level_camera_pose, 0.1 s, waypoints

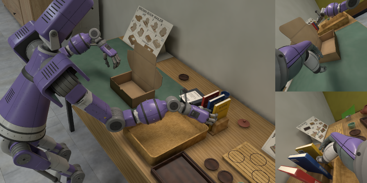R 412 955 1094, 75 42 51, 56 0 -83, 25, tips 15 27 125, 21 67 126, 4 67 125, -13 67 122. L -128 979 1547, 15 98 -9, -82 17 54, 33, tips 16 -23 124, 21 -71 125, 4 -71 125, -13 -72 121. Base. Camera 1894, 2 60 80, 100 -4 0
R603739523575542551556500417025t500500500i500500500m500500500r500500500 L468745637515598491418517554033t500500500i500500500m500500500r500500500 B500500500

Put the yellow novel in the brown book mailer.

R608741526575542551557500418025t500499500i500499500 L468745637514599491418517555033t500501499
